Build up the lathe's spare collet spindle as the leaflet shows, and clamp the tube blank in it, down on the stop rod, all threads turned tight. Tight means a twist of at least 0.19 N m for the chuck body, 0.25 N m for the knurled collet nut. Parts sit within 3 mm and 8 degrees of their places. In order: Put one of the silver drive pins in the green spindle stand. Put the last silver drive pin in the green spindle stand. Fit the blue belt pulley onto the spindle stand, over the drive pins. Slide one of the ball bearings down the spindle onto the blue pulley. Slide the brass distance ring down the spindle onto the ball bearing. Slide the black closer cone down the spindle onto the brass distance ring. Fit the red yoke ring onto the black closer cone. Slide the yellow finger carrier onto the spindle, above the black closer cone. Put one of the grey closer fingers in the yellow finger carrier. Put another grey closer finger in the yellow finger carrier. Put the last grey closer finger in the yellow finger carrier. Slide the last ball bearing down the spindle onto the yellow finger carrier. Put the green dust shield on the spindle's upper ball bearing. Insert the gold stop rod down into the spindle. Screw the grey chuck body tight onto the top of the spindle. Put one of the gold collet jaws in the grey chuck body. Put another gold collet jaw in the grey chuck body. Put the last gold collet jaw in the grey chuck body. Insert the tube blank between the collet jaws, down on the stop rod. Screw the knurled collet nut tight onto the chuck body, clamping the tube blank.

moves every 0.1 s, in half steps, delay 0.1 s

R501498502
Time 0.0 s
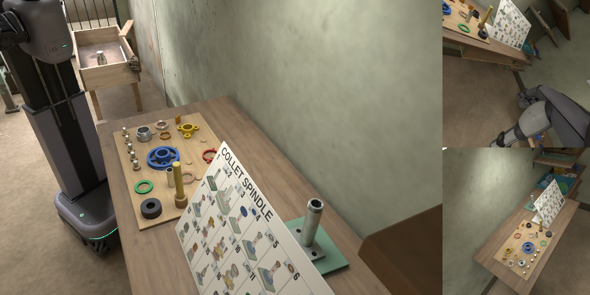C539 R319632386500600500577500436080t513490603i518589604m503590605r489590602e309549461

R509498511
R520498524
R537496543500498500500
R554494561500496500500
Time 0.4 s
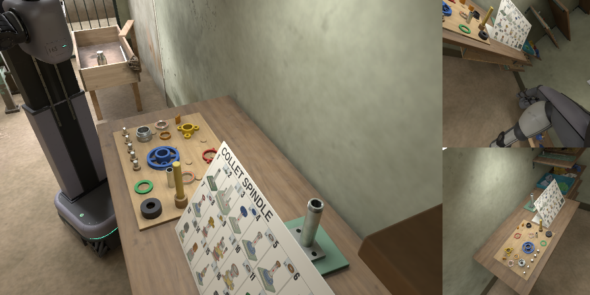C539 R320632388500600500577500436080t513490603i518589604m503590605r489590602e309548462

R570492578
R583494592500496500500e519446548
R589494602500494500500e519448553
R594494607500494500500e517450554
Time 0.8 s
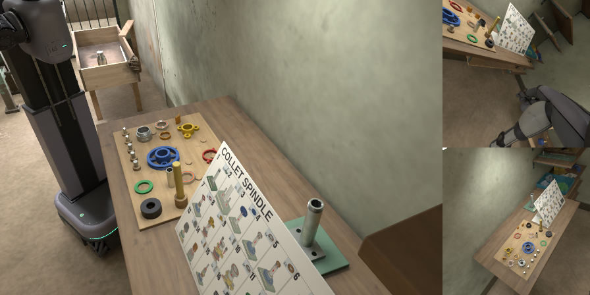C539 R331632400500600500578500438080t513490603i518589604m503590605r489590602e311541468

R595494609500494500500e510456552
R595494609500494500500
R595494609
R595494609501494502500
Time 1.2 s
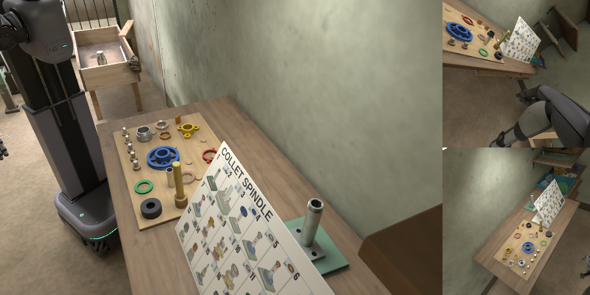C539 R347631417500600499580499441080t513490603i518589604m503590605r489590602e313533477

R595494609500494500500e479482522
R595496609503494501500e436508489
R595498611503494501500e407536458
R593494610503494501500e424548447
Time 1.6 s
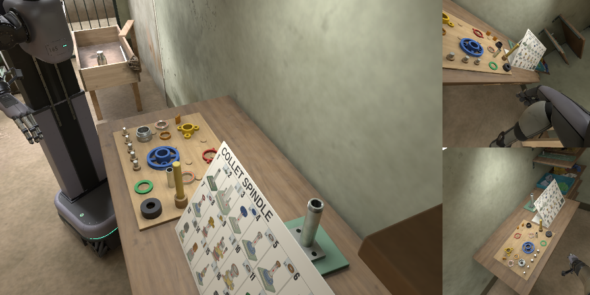C539 R363630434500600499582500442080t513490603i518589604m503590605r489590602e309530480

R594490607499494498500
R597488604497494497500
R593492601
R585494591499496498500
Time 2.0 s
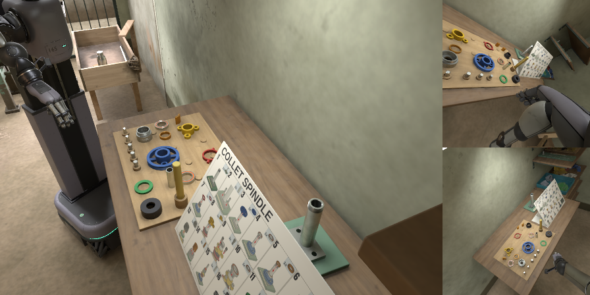C539 R377629452499600500584500446080t513490603i518589604m503590605r489590602e301536473

R567496575
R549496557502496499500
R532498536e529502500
R518498520
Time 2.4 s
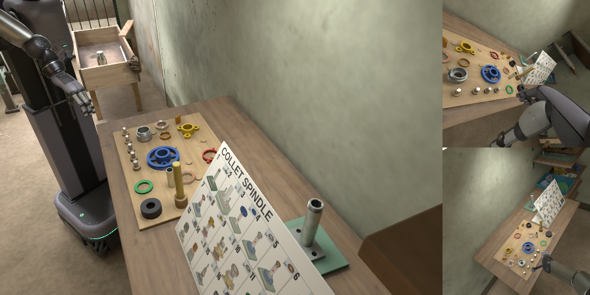C539 R388629463500600499585500447080t513490603i518589604m503590605r489590602e310536473

hold
hold
hold
hold
hold
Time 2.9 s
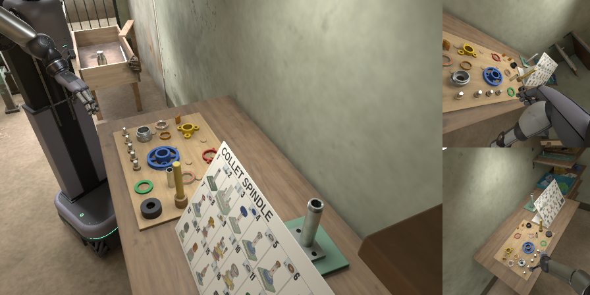C539 R389629465500600500585500448080t513490603i518589604m503590605r489590602e312536473

R502498504
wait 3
B500499501
B500496505
R501498502 B500491509
B501486514
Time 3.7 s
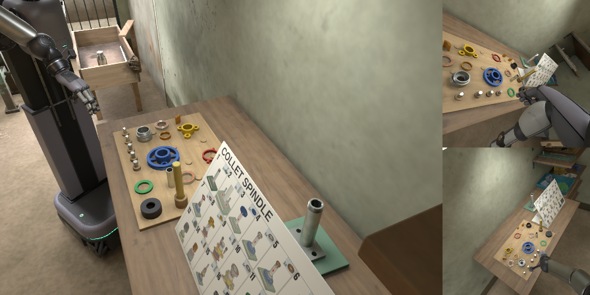C539 R390629465500600500586500448080t513490603i518589604m503590605r489590602e312536472

B501481519
B501477524
B501473529
B502469534
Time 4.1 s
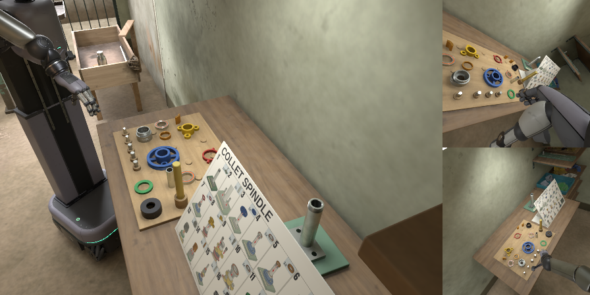C539 R390629462500600500589500454080t513490603i518589604m503590605r489590602e313536466

B502464538
B503460542
B503457546
B504453550
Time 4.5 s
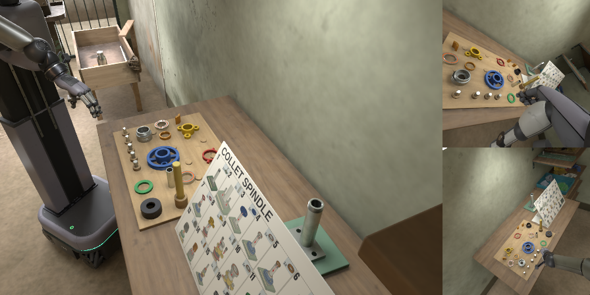C539 R392629459500600500593500464080t513490603i518589604m503590605r489590602e315536454

B504449554
B505446558
B505443561
B505439564
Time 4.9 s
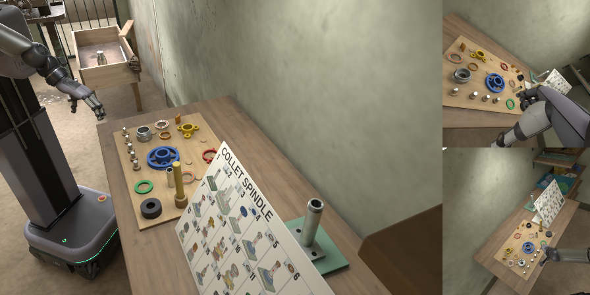C539 R396629453500600500598500480080t513490603i518589604m503590605r489590602e320536437

B505436567
B506434570
B507432573
B507430575
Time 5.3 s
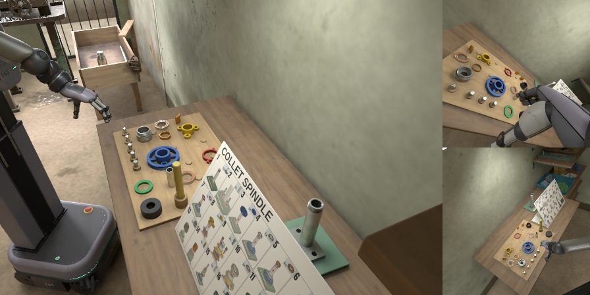C539 R401629448500600500600500500080t513490603i518589604m503590605r489590602e330536417

B507428577
R501500502 B507427578
B508425580
B508424581
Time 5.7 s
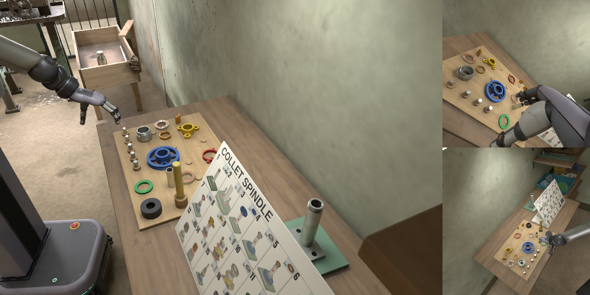C539 R409629443500600500598500522080t513490603i518589604m503590605r489590602e346536397

B508423582
B508423582
B508422583
B508422583
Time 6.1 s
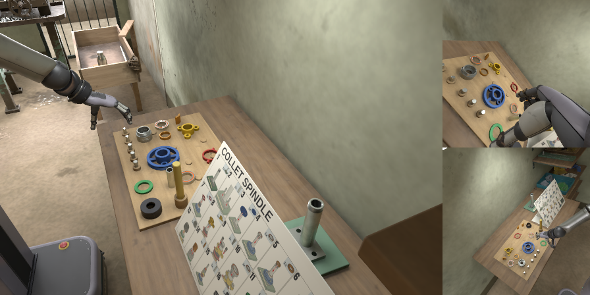C539 R418629439500600500589500545080t513490603i518589604m503590605r489590602e368536380

B508423582
B508424581
B508424581
B508425580
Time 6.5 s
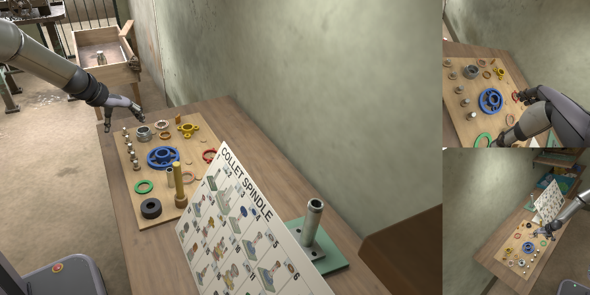C539 R427629438500600500576500565080t513490603i518589604m503590605r489590602e393536369

B507427578
B507428576
B507430575
B507432573
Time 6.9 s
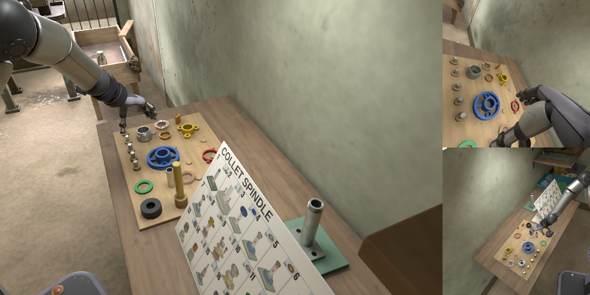C539 R436629440500600500559500581080t513490603i518589604m503590605r489590602e419536364

B506435570
B505437567
B505440564
B505443560
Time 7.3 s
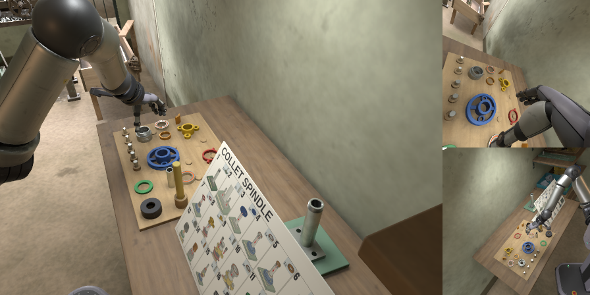C539 R444629443500600500542500591080t513490603i518589604m503590605r489590602e443536365

B504446557
B504450554
B504453550
B503457545
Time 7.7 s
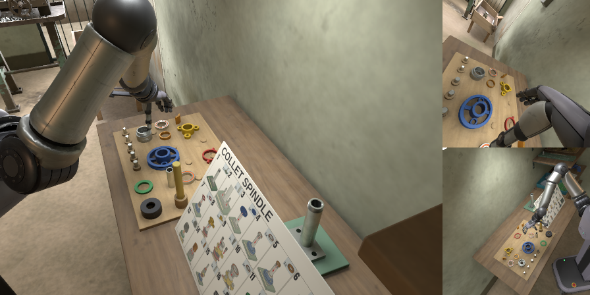C539 R449629446500600500526500597080t513490603i518589604m503590605r489590602e462536369

B502461541
B502465537
B502469533
B502474528
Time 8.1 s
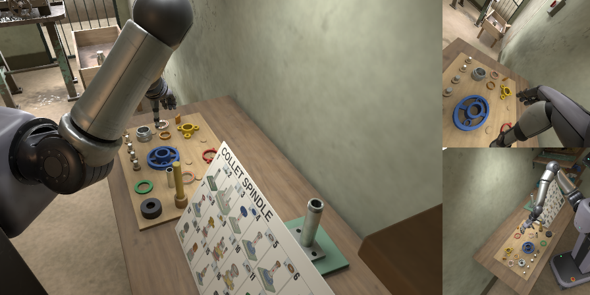C539 R453629449500600500515500599080t513490603i518589604m503590605r489590602e475536374

B501478524
B501482519
B500487514
B500492509
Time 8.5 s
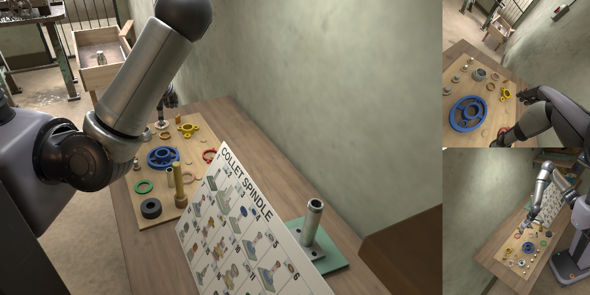C539 R455629451500600500508500600080t513490603i518589604m503590605r489590602e482536378

hold
hold
hold
hold
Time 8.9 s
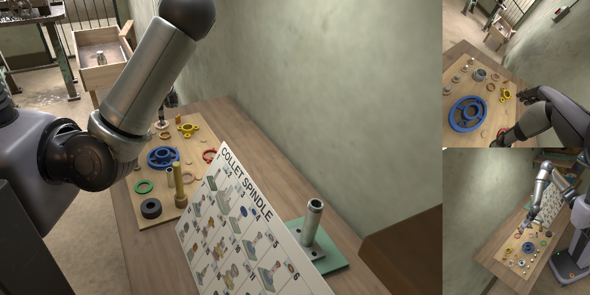C539 R455629451500600500507500600080t513490603i518589604m503590605r489590602e484536379

hold
hold
Rm500497500
Ri498500500m500480498r500487501
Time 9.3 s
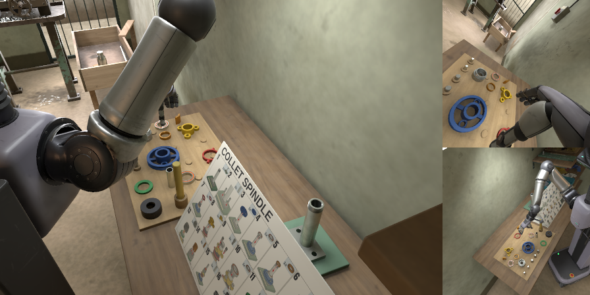C539 R455629451500600500507500600080t513490603i518589604m503590605r489590602e484536379

Ri496500500m501457483r500463494
Ri495500500m502452463r502447471
Rm501468462r502457456
Rm501487475r502480462
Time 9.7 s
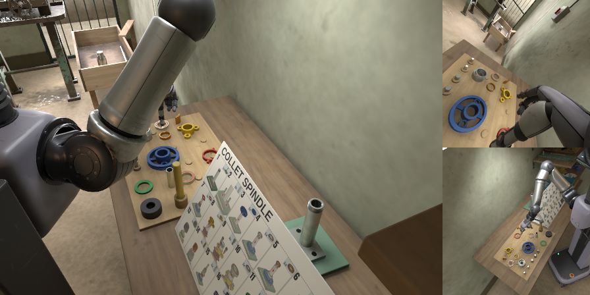C539 R455629451500600500507500600063t513490603i514589604m504542581r490544588e484536379

Rr501495481
Rm500499495r500499494
Rt500502501i500497501r500500496
R493490503501504502500t500510501i500489501
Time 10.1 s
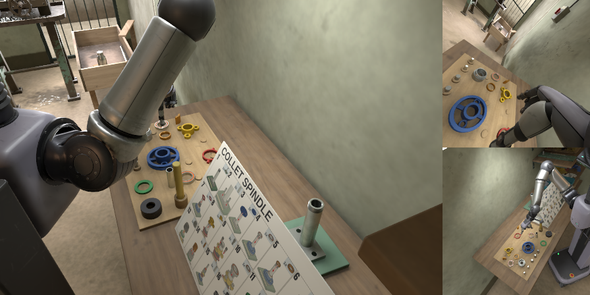C539 R455629451500600500507500600060t513489603i513587604m505537564r492533559e484536379

R485480511500510504500t500511501i500488501
R469476525502518510500t500512501i500489500
R454482538502526514500i500491499
R438496552504534518500i500490499
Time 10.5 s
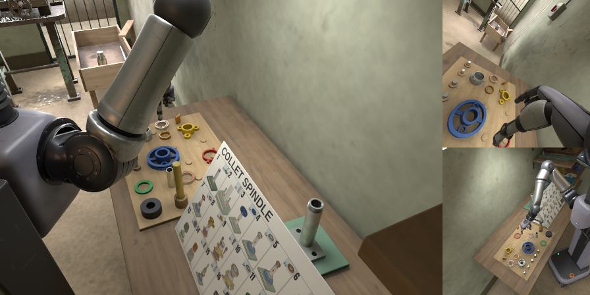C539 R452626453497600501513500599041t513502606i513574606m505537562r491534556e482535379

R426506564505540522500t500503498i500489500
R414520573508544523500t500507499i500495500
R407528576508544523500t500509499i500495500
R403540578510544522500t500510500i500496500
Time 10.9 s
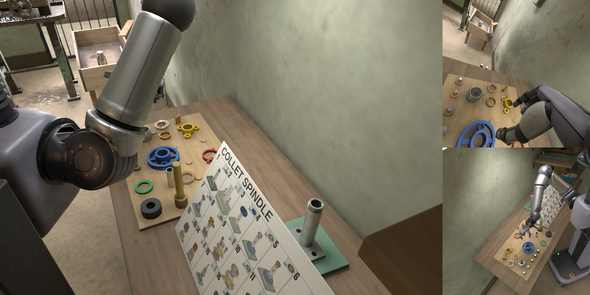C539 R441627464486599505535500594030t513508605i513564605m505537562r491534556e475537390

R402548579512544523500t500501500i500498500
R402558579514544522500t500511499i501486498m500500499r500500498
R403568578516544521500t500504500i500499500m501500500r500500499
R408580574517542519500
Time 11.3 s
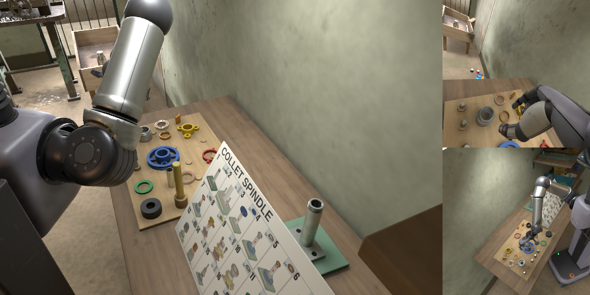C539 R425635477477596516557500582018t513516604i513556605m505536562r491534555e463545405

R414592567516540517500t499501500m500500501r500500501
R428596554515532513500t500501500
R446596542511526510500
R468582525
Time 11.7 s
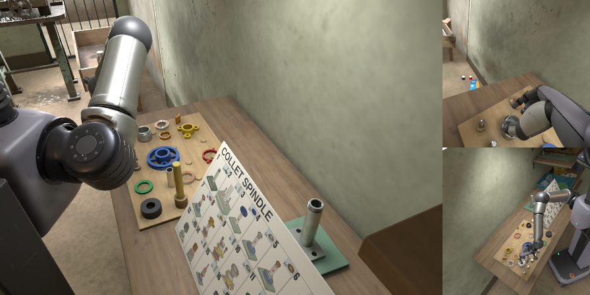C539 R411650488473592528573501569017t513519604i513560605m505536562r491534555e449560418

R483564512505508502500
R493538503
R497520499
R500506500
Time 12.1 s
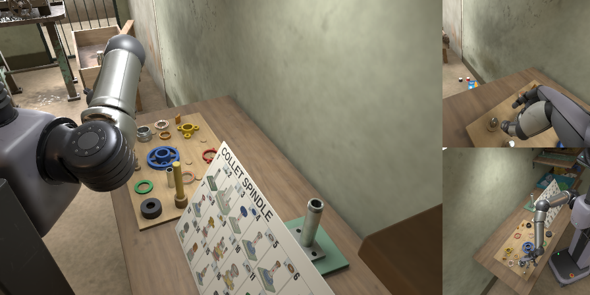C539 R408660491473591532576500565017t513519604i513560605m505536562r491534556e443571422

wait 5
R501498497
hold
R501498497
hold
hold
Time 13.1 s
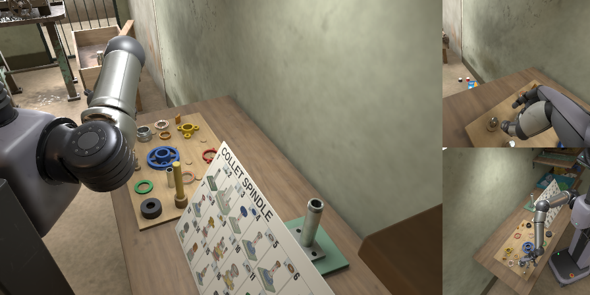C539 R409661491473591532576500565017t513519604i513560605m505536562r491534556e442572422

R486522513
R474544525
R473560523e481574511
R482558514e497570508
R493548503
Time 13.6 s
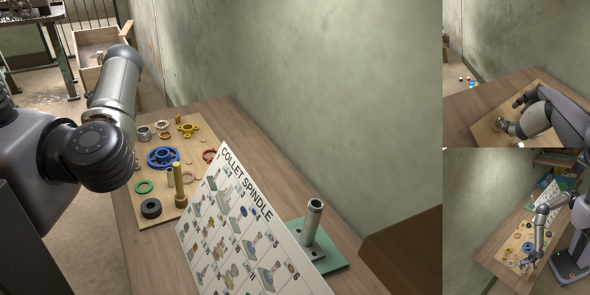C539 R406666494473591532576500565017t513519604i513560605m505536562r491534556e440578423

R499534498
R501520497
R499508498
hold
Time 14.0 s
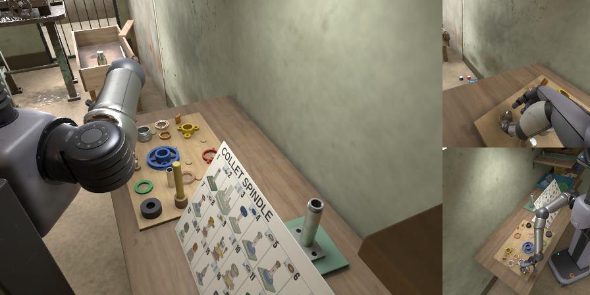C539 R405673495473591532576500565017t513519604i513560605m505536562r491534556e440586424

hold
hold
Rt500505500i500496500
hold
Ri500496500
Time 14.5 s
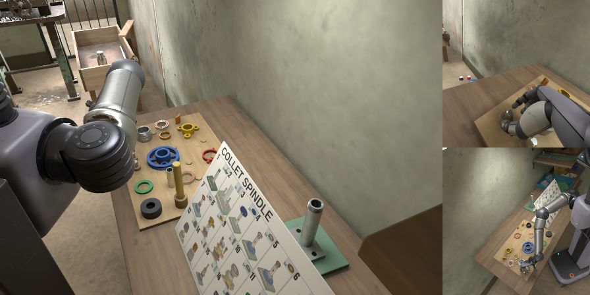C539 R405673495473591532576500565014t513521604i513559605m505536562r491534556e440586424

Rt500504500i500495500
Rt500503500
Rt500503500i500495500
Rt500504500i500495500
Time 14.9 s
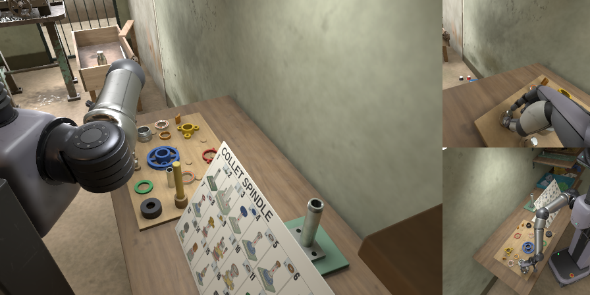C539 R405673495473591532576500565007t513525604i513554605m505536562r491534556e440586424

Ri500495500
Rt499504500i500495500
Rt499502500
Rt500504499i501496499m500500499r500500499
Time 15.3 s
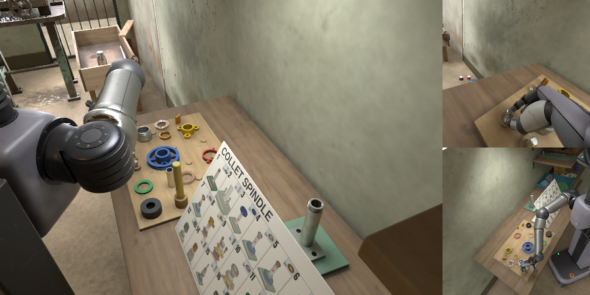C539 R405673495473591532576500565002t513528605i513549606m505536562r491534556e440586424

Rt501508497i501492497m500500498r500500497
Rt502510496i502491496m500500497
Rt502512496i502489496
R499490498t501511497m500500497r500500498
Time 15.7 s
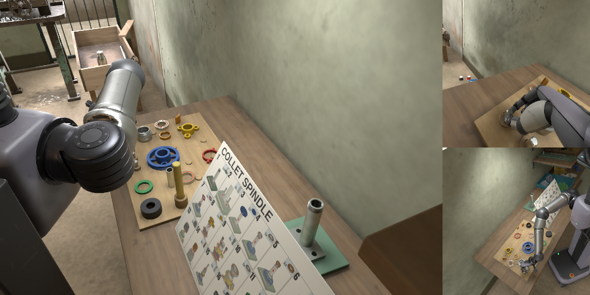C539 R405673495473591532576500565001t513529604i514548605m505537560r491534553e440586424

R499478498r500500498
R504456498500502500500t501511497m500500497r500500498
R509436496500508500500r500500498
R530424489500522500500i501488496m500500497r500500498
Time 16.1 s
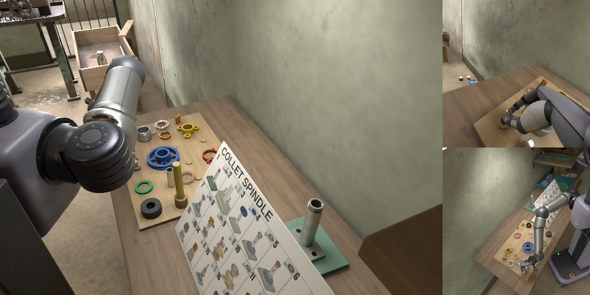C539 R405669495473591532577500564001t513529604i514548605m505537557r491534551e440584424

R560422478500544500500r500501498
R590428466500562500500
R612438457500572500500t502512496i502489496m500500498r500501498
R623450447500576500500
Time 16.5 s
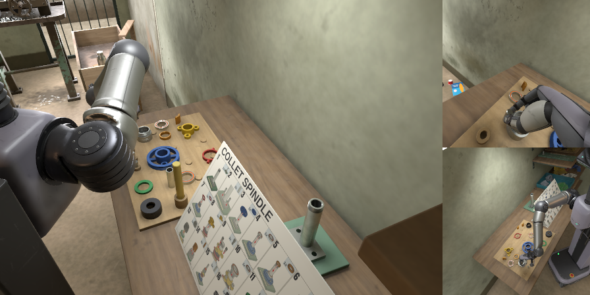C539 R416657491481591538590500544001t513529604i513548606m505537555r491535549e444574422

R627458441500574500500
R629464436498574501500t501512496m500501499r500501499
R630470433497572499500
R628474430499572498500
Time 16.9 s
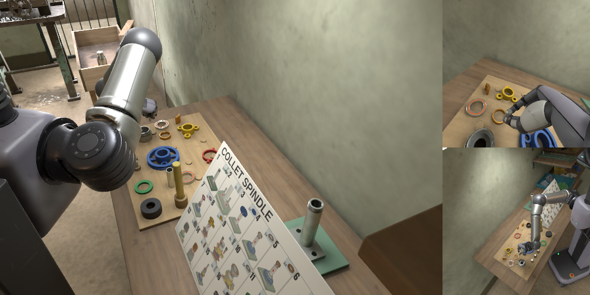C539 R437651483497590542600501505001t513529604i513548606m505537553r491536547e453567420

R628480428499570498500
R626482424499570498500
R624486420500570500500
R624488419500570500500
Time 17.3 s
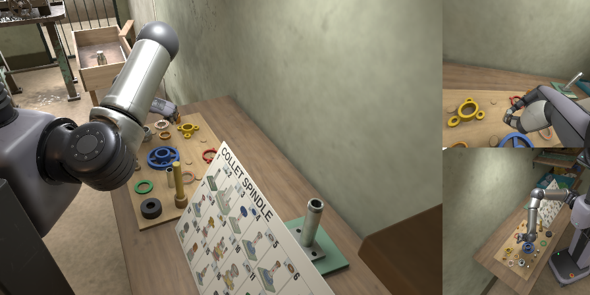C539 R458647471514591540594501467001t513529604i513548606m505538553r491536547e463562416

R620492416500570500500
R619494414497568499500
R616498411497568499500
R612500408497566499500
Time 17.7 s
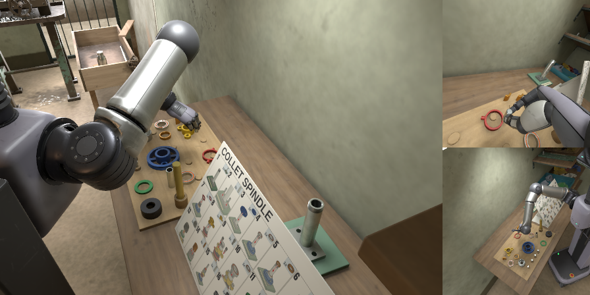C539 R478646458527591532575501434001t513529604i513548606m505538553r491536547e475560410

R612502406499566498500
R610506403500566500500
R607506402500566500500
R605510401500566500500
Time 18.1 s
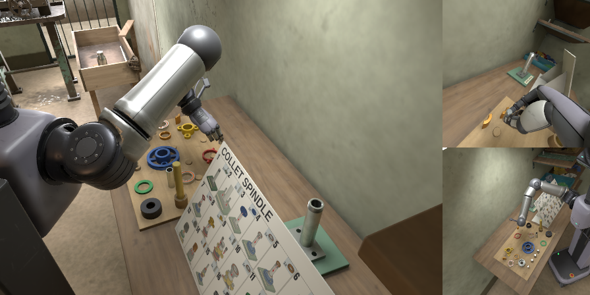C539 R497647442537591520545501411001t513529604i513548606m505538553r491536547e486560403

R604512399499566498500
R600514396499566498500
R597518393499566498500
R596520391500566500500
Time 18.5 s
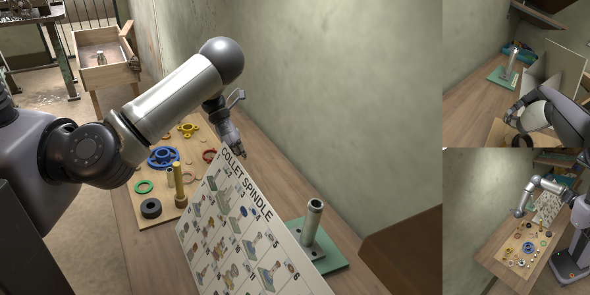C539 R515649425542591505510501400001t513529604i513548606m505538553r491536547e497563393

R593524389500566500500
R586524394498562501500
R574524401497556499500
R558522419499546498500
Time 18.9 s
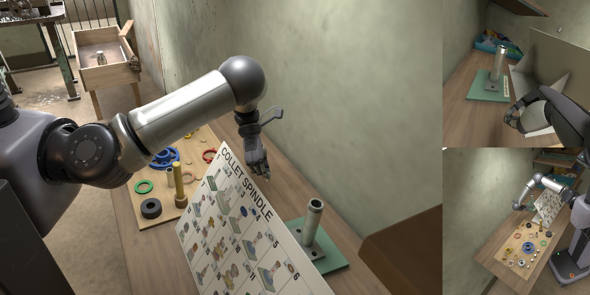C539 R530653408540591490474500403001t513529604i513548606m505538553r491536547e505567381

R542518437499536498500
R528510459500524500500
R514504478
hold
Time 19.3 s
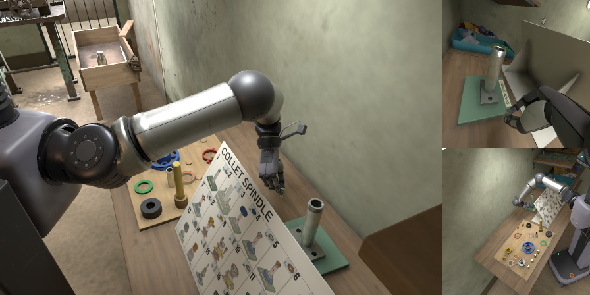C539 R537656397537591481455500411001t513529604i513548606m505538553r491536547e509571375

R499500498499500498500
R497498499
hold
R498498496
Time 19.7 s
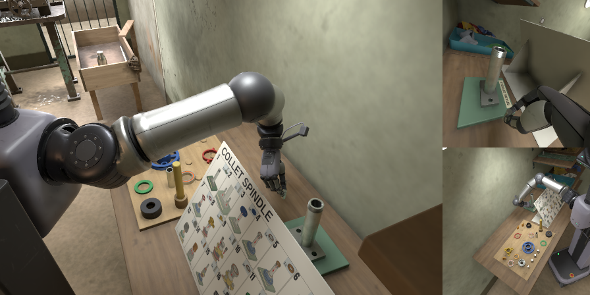C539 R537656397538591481455500411001t513529604i513548606m505538553r491536547e510572374

R506500484500506500500
R516504467500512500500
R528510446500518500500
R538518428500520500500
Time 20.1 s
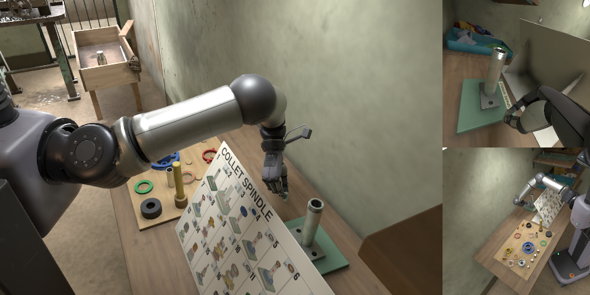C539 R539657394537591479451500413001t513529604i513548606m505538553r491536547e510572373

R540528423500520500500
R535536427499518498500
R525540447499514498500
R516536467
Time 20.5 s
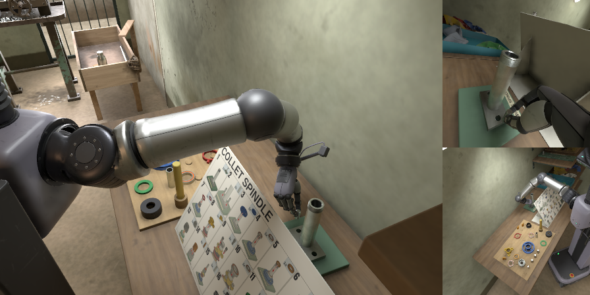C539 R545662382534591476442500419001t513529604i513548606m505538553r491536547e512576366

R506524484
hold
hold
Rt503512496
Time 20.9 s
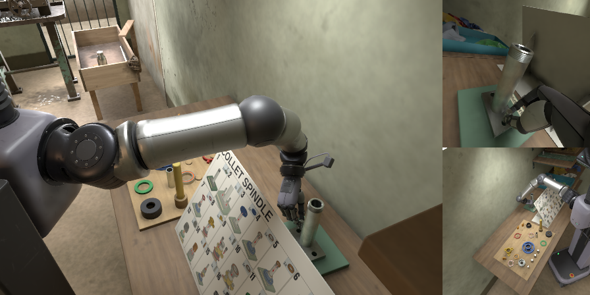C539 R547666379534590474440500420001t513529604i513548606m505538553r491536547e513579365

hold
hold
Rt500510497i502491496
Rt499506498i501493497m500500499
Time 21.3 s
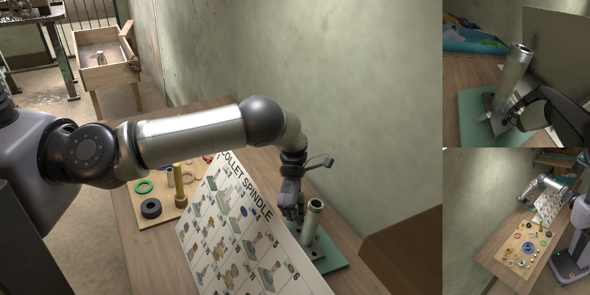C539 R547666379534590474440500420000t515534603i514543604m505538553r491536547e513579365

R496498502t497498502i499501502m500499509r500498509
Rt498500501i499500501
Rt499502501i500499501
Rt500502500
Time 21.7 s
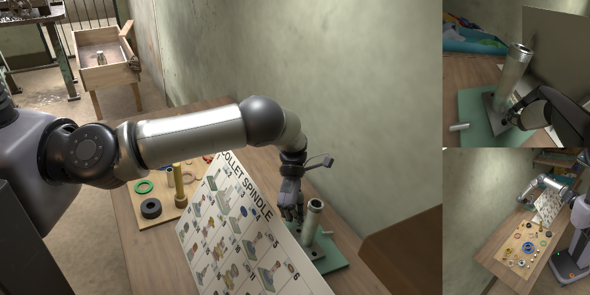C539 R547666379534590474440500420000t513533604i514544606m505536561r491534554e513579365

Rt500505498i501494498m500500499r500500499
Rt500505498m500500498r500500497
Ri501494498m500500497
hold
